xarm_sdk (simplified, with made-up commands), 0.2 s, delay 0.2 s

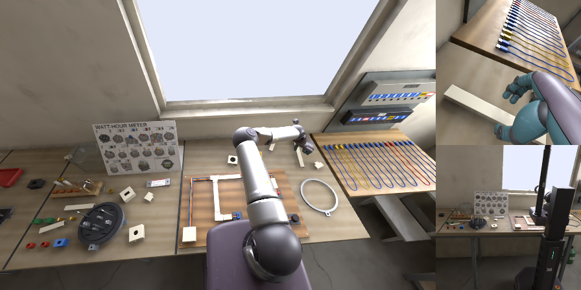R 581 -407 896, 19 -3 -98, -17 -99 0, 43, tips 15 18 125, 24 76 125, 6 76 125, -10 40 66, -21 39 60. Base. Head -4 51. Camera 20 147 1674, 63 -4 -77, -7 -100 0
arm.set_servo_cartesian([580.7, -407.1, 895.5, 180.0, -11.1, -9.5])
arm.set_gripper_position(381)
arm.move_thumb(14.7, 17.9, 124.6)
arm.move_index(24.1, 76.0, 125.2)
arm.move_middle(6.0, 75.9, 125.3)
arm.move_ring(-9.6, 39.9, 65.9)
arm.move_little(-21.5, 38.7, 59.5)
base.move(0.0, 0.0, 0.0)
head.move(-4.0, 50.6)

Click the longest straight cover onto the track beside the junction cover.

arm.set_servo_cartesian([581.7, -407.3, 866.8, 180.0, -11.0, -9.5])
arm.set_gripper_position(254)
arm.move_thumb(14.7, 26.8, 124.7)
arm.move_index(24.1, 68.5, 125.2)
arm.move_middle(6.0, 67.4, 125.3)
arm.move_ring(-9.6, 39.8, 65.9)
arm.move_little(-21.3, 38.7, 59.6)
